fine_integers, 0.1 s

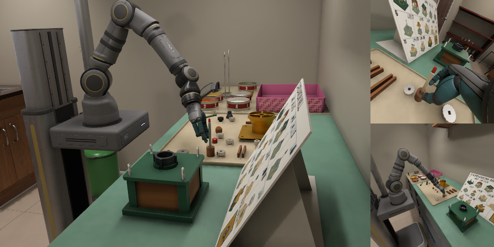R 492 -115 867, 37 1 -93, 2 -100 0, 13, tips 13 21 105, 13 58 106, 5 37 63. Base. Camera 707 -1046 1203, -28 92 -29, 96 27 -6
49189,-11482,86701,-30819,-238,-5911,1340,1271,2125,10466,1308,5765,10551,544,3685,6262,0,0,0

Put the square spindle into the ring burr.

50267,-11421,86128,-30787,-298,-6061,1330,1270,2163,10446,1302,5794,10555,541,3684,6303,-1,2,-1
